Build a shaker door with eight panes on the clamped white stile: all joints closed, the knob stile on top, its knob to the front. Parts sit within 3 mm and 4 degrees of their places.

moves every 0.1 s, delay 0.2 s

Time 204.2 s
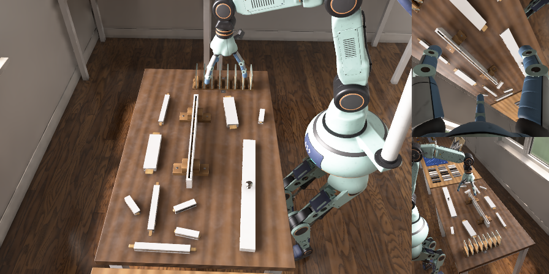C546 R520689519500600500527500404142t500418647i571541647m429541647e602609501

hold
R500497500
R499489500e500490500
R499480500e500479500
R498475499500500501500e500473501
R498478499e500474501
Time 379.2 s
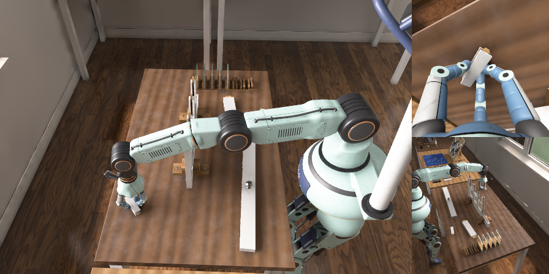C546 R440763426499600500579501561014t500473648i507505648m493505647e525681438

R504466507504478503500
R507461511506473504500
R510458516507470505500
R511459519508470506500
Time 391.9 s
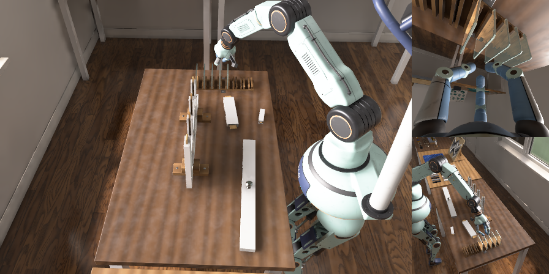C546 R522732605494592539400492503021t500481647i516509647m484510646e568634514

R513509506476502494500
R509511503478499499500
R506512501483497502500
R504513499490497502500
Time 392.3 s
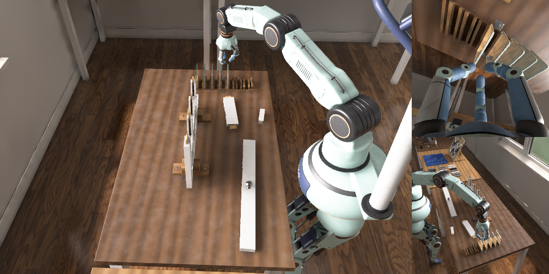C546 R527735607502600509400501506021t500481647i516509647m484510646e569659527

R502511498496498501500
R500506499
hold
hold
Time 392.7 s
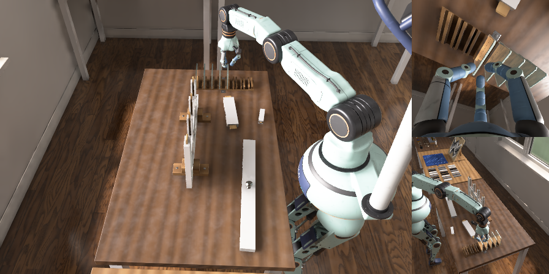C546 R528740606500600500400500503021t500481647i516509647m484510646e571671531

hold
hold
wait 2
R500505501499500501500
R500510501
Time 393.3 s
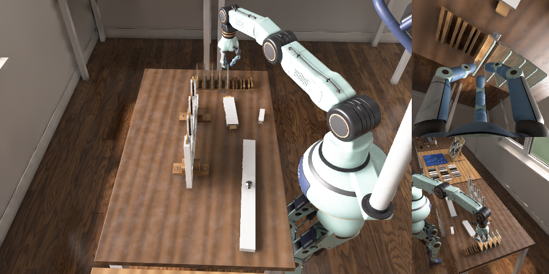C546 R528740606500600500400500503021t500481647i516509647m484510646e571671531

R500514501
R500513500
R500510500
R500507500
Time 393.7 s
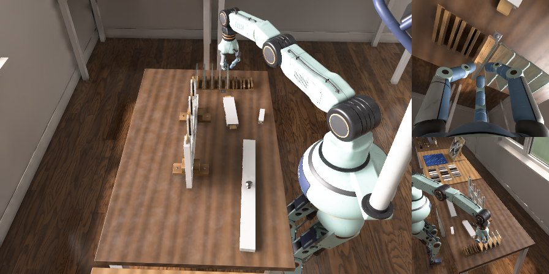C546 R528745607499600499400499503021t500481647i516509647m484510646e571675532

hold
hold
R500500500
hold
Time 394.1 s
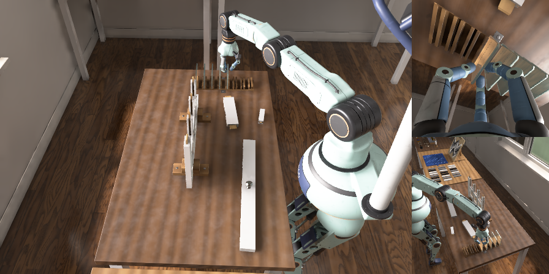C546 R528747607499600499400499503021t500481647i516509647m484510646e571677532

Rt500505500i496497500m504498500
hold
Rt500506500i495497500m504497500
Rt500505500i495497500m504497500
Rt500505500i495497500m504497500
Rt500501500i499500500m504497500
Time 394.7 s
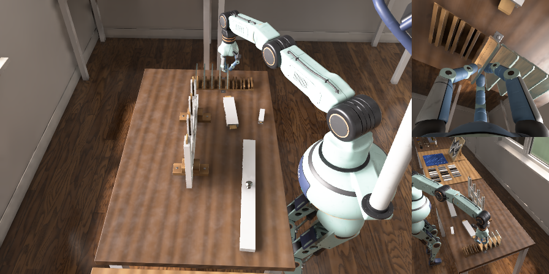C546 R528747607499600499400499503011t500487647i512507647m488507647e571677532

Rt500500499i500500499m505497500
Rm506496499
Rm506496499
Rt500507497i493495497m506496496
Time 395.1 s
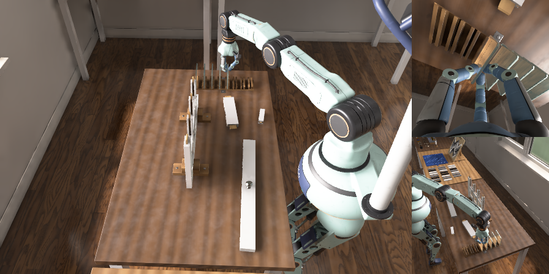C546 R528747607499600499400499503008t500487647i510506647m491506648e571677532

Rt500517492i482489489m516490488
Rt500524486i474485480m524485479
Rt500524485i475485480m525483478
Ri476484480
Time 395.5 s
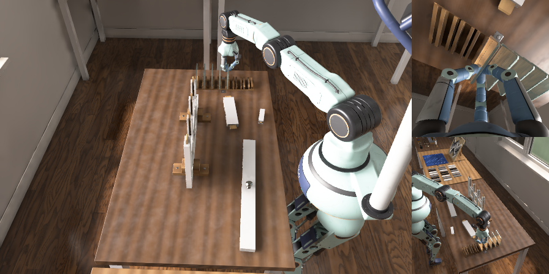C546 R528747607499600499400499503001t500489647i507505645m495505646e571677532

hold
Rm524482478
hold
R500498500
R500490500
R500481500
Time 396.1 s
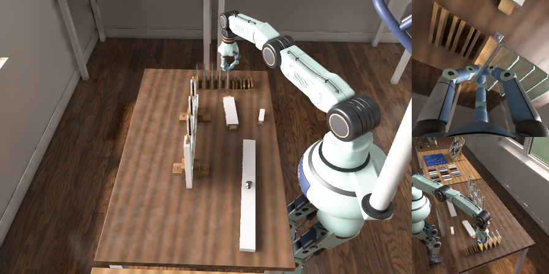C546 R528747607499600499400499503000t500490646i506505645m495504646e571676532

R500474499499500500500
R499470496499500499500i477484481m523481479
R499466487497501497500
R498461476494503495500
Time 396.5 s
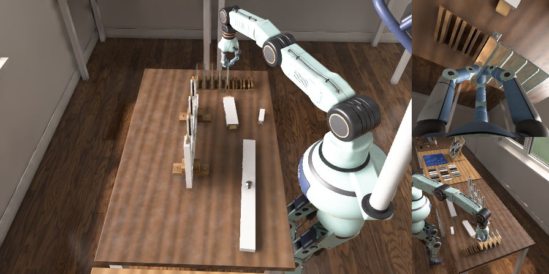C546 R528738606499600499400499503000t500490646i506505645m495504646e571673532

R496462465492504494500
R492464458491505494500i478483481
R486469453492505494500
R479477453493504495500
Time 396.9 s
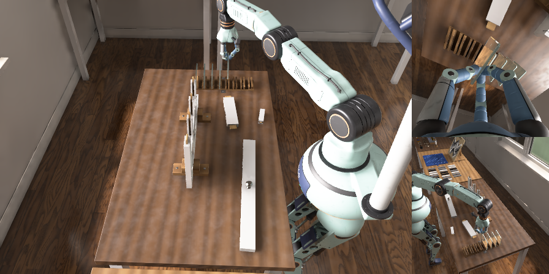C546 R526720592507599488401508508000t500489646i506504645m495504646e568658526

R471487453495502497500m522480479
R465497455498500499500
R461505457500498501500
R459512460502497503500
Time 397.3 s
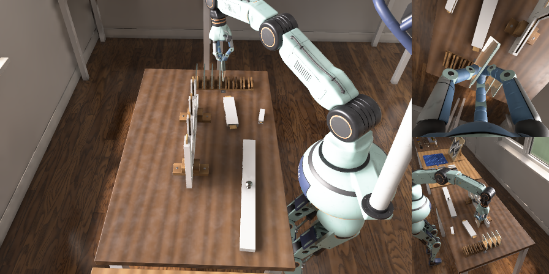C546 R516714574511598482402514511000t500489646i506504645m495504646e561646516

R458516463505496505500
R460519466507496507500
R468521472508496507500
R475522480509497506500
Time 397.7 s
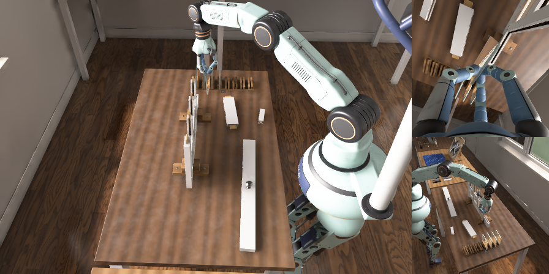C546 R499720556507599488401508506000t500489646i506504645m495504646e555639504

R486520489506498504500
R496517497i479483481m521480479
R500510501
R501503501
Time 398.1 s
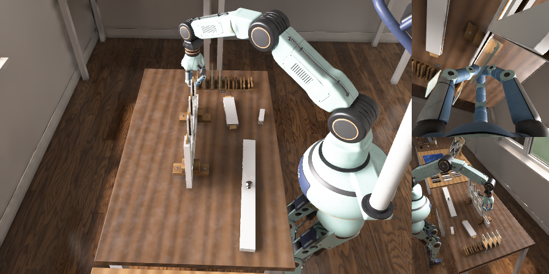C546 R490730549500600498400500503000t500489646i506504645m495504646e552637499

hold
hold
hold
Ri480482482
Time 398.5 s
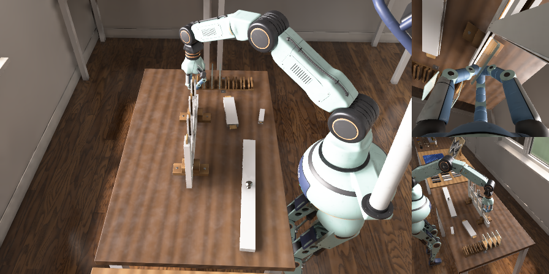C546 R490731549500600498400500503000t500489646i506504645m495504646e552638500

hold
hold
R500500499
R500502499i475485480m525484478
R500503498499499500500
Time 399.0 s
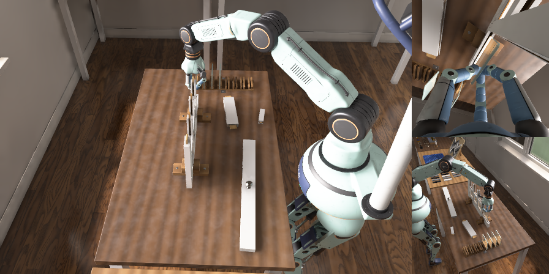C546 R490731549500600498400500503000t500489646i506504645m495504646e552637499

R500503498
R500503499499499500500
R500504499
R500504499
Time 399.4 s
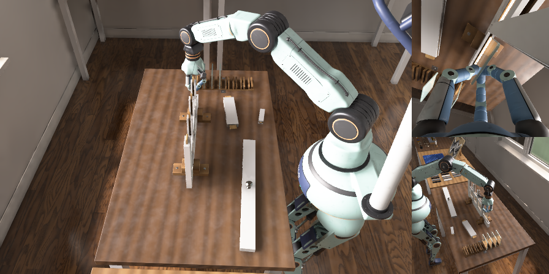C546 R490732549500600497400500502000t500489646i506504645m495504646e552638500

R500505499
R500504498
R500502497
R500500496
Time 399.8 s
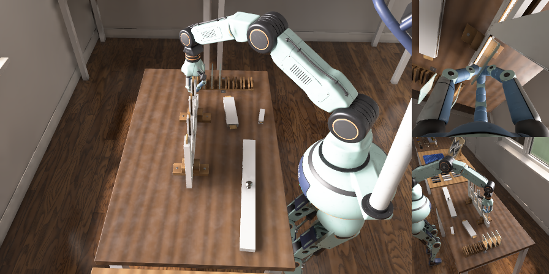C546 R490734548500600496400500501000t500489646i506504645m495504646e551639500

R500499495
R500500496
R499501498
R499502500
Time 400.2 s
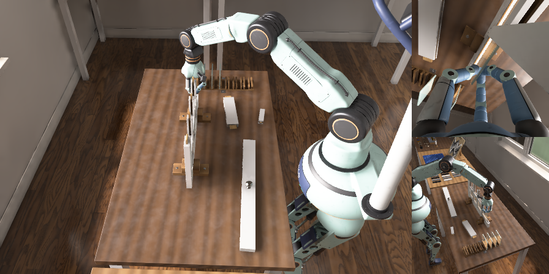C546 R490734546500600496400500501000t500489646i506504645m495504646e551638499

hold
hold
R500500500
hold
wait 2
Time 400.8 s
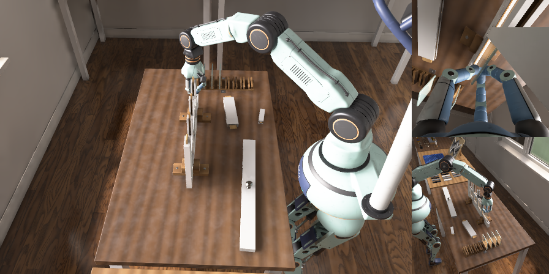C546 R490734546500600496400500501000t500489646i506504645m495504646e551638499

Rt500514492i484490489m516489488
R500501500t500502499i497498498m503498498
Rt500498500i501501500m499501500
R500502500t500497500i504502500m496502500
Rt500493500i508504500m491504500
Rt500480499i518509501m481510500
Rt500474499i527515501m472515500
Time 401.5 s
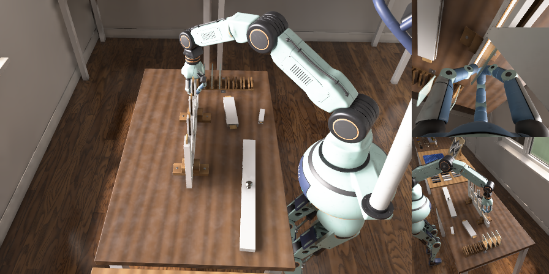C546 R490735546500600496400500501009t500485647i509507645m491507646e551638499

Rt500465500i533518501m467518501
Rt500471500i529516500m471516500
Rt500481500
hold
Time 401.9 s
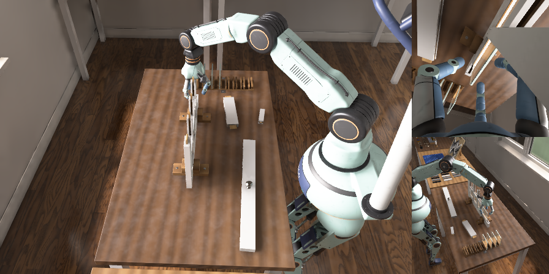C546 R490735546500600496400500501084t500448647i542525647m458525647e551638499

Ri504502500
Ri502501500
hold
hold
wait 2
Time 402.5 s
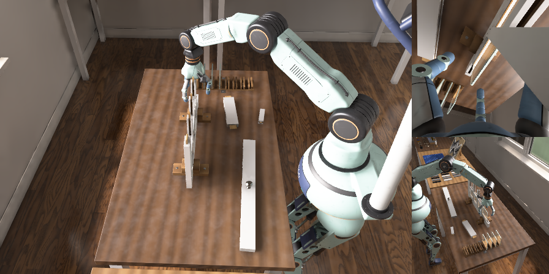C546 R490735546500600496400500501103t500440646i552530647m449530646e551638499

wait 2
R500499500
R500498500
R500495500
R500490500
R500483500
R501479502499502501500
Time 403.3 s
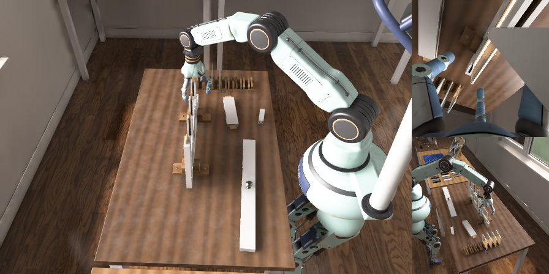C546 R490733546500600496400500501103t500440646i552530647m449530646e552637499

R502479507495507504500
R505484514492511508500
R510492524489515512500
R512498527488520513500
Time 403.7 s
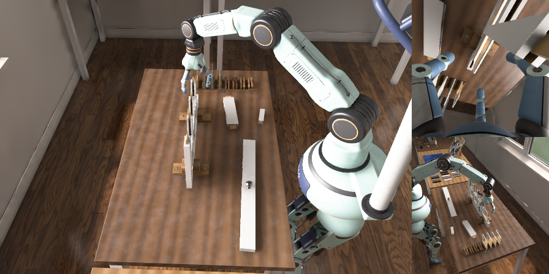C546 R491724549493599490401494511103t500440646i552530647m449530646e555634501

R509502522489525509500
R505504514490529504500
R503505509491531500500
R503506506491531498500
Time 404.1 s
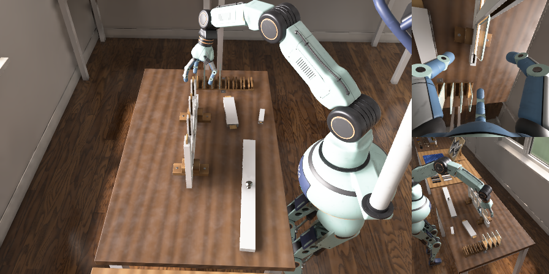C546 R494724558475595480413487547103t500440646i552530647m449530646e562635509

R504506504491531497500
R505506503492530496500
R507506502492529495500
R509506501492529494500
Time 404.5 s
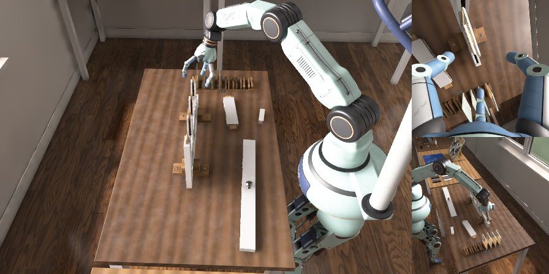C546 R496727560470593481449501586103t500440646i552530647m449530646e563635510

R511507500492530493500
R513508499492530492500
R515509499492529492500
R517510498493530492500
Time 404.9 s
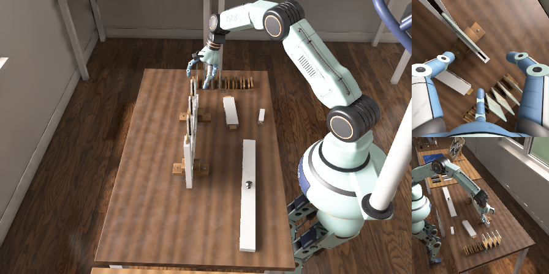C546 R500730560471594483486514598103t500440646i552530647m449530646e565633510

R519510497493530491500
R520510497494530490500
R522511497495529490500
R524513496496530489500
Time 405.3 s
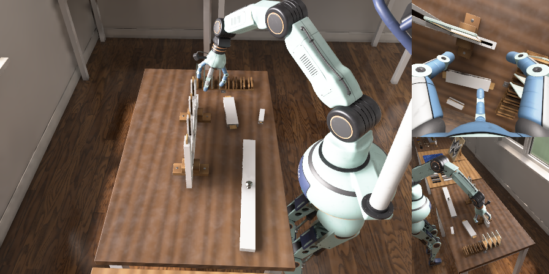C546 R508734560476596485533523592103t500440646i552530647m449530646e567631509

R525514495497530489500
R525515494498529489500
R526516494499530489500
R526518494501531489500
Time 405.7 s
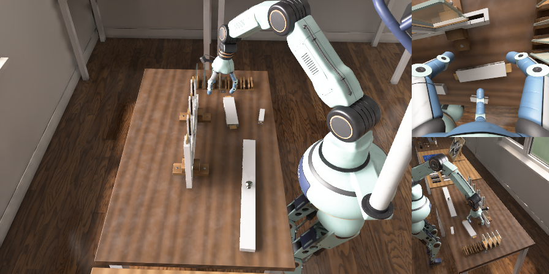C546 R521741557487599489576517562103t500440646i552530647m449530646e568628508

R524520494503531490500
R520520495504529492500
R515520496504525494500
R509519497504519496500
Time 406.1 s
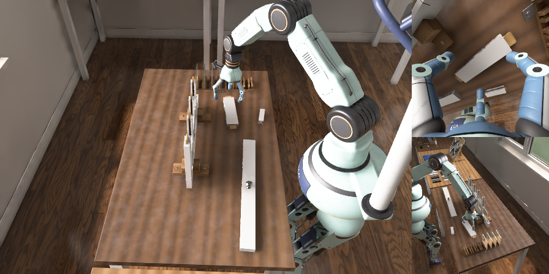C546 R531750556497600497597504523103t500440646i552530647m449530646e568627507

R505517498503511498500
R502513499501505499500
hold
R500501500
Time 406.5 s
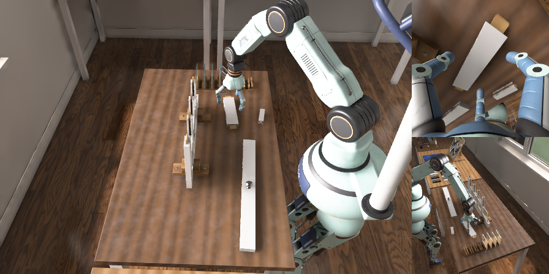C546 R533756555499600500600500508103t500440646i552530647m449530646e566630508

hold
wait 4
R499507500501500501500
R499515500
R500518500
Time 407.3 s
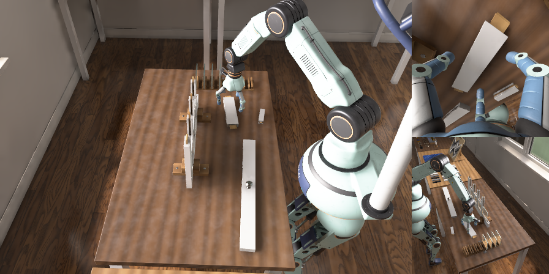C546 R533757555499600500600501508103t500440646i552530647m449530646e566630508

R500516500
R500514500
R499509500
R499505500
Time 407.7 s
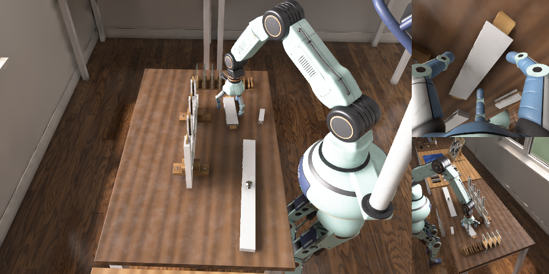C546 R533764555499600501600501508103t500440646i552530647m449530646e564635510

hold
hold
hold
Rt500521500i485492500m514492500
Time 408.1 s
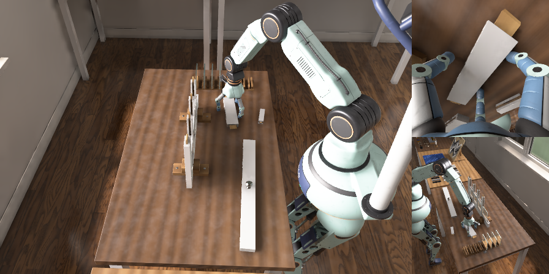C546 R533766555499600501600501508103t500440646i552530647m449530646e563636511

hold
Rt500520500i486492500m513492500
Ri494496500
Rt500508500i496497500m506496500
Rt500512497i495495499m507494499
